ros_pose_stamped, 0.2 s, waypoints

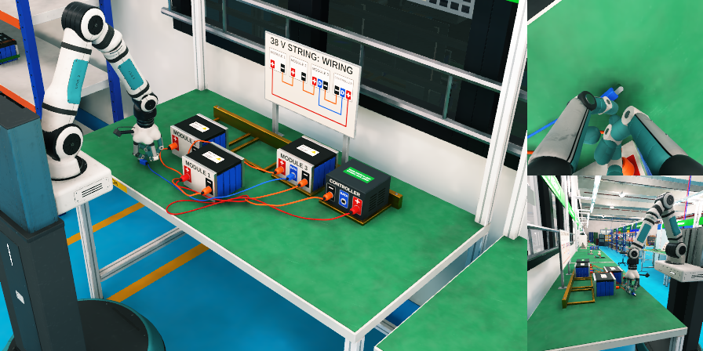R 443 106 26, 4 16 -99, 99 9 6, 18, tips 0 -7 139, -20 6 93, 13 18 147, -13 17 146, -26 -8 108. Base. Camera -843 -1760 1394, 60 59 -54, 71 -71 1
pose: {position: {x: 0.4428, y: 0.1060, z: 0.0262}, orientation: {x: -0.669, y: -0.738, z: -0.074, w: 0.037}}
gripper: {position: 0.0176}
thumb: {thumb_x: 0.0000, thumb_y: -0.0066, thumb_z: 0.1395}
index: {index_x: -0.0201, index_y: 0.0065, index_z: 0.0929}
middle: {middle_x: 0.0132, middle_y: 0.0182, middle_z: 0.1468}
ring: {ring_x: -0.0128, ring_y: 0.0170, ring_z: 0.1462}
little: {little_x: -0.0256, little_y: -0.0081, little_z: 0.1079}
base: {forward: 0.0000, left: 0.0000, turn_left: 0.000}

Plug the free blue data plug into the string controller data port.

pose: {position: {x: 0.4357, y: 0.1046, z: 0.0282}, orientation: {x: -0.669, y: -0.738, z: -0.074, w: 0.038}}
gripper: {position: 0.0214}
thumb: {thumb_x: 0.0000, thumb_y: -0.0116, thumb_z: 0.1431}
index: {index_x: -0.0202, index_y: 0.0065, index_z: 0.0929}
middle: {middle_x: 0.0134, middle_y: 0.0185, middle_z: 0.1467}
ring: {ring_x: -0.0132, ring_y: 0.0179, ring_z: 0.1463}
little: {little_x: -0.0255, little_y: -0.0081, little_z: 0.1084}
base: {forward: -0.0001, left: 0.0000, turn_left: 0.000}
